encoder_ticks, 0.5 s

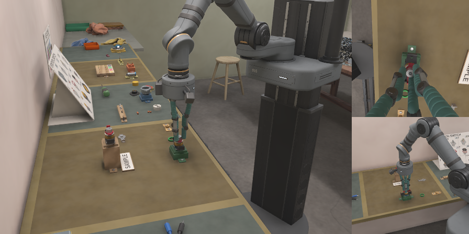R joints 3 -8 42 101 -11 43 60, 600 28 76, 0 0 -100, 91 40 0, 18. Torso joints 817. Base. Camera 1226 772 562, -58 -71 -40, -77 64 0
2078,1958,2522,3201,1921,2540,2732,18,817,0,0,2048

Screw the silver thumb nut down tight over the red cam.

2097,1932,2524,3195,1919,2547,2572,10,817,0,0,2048
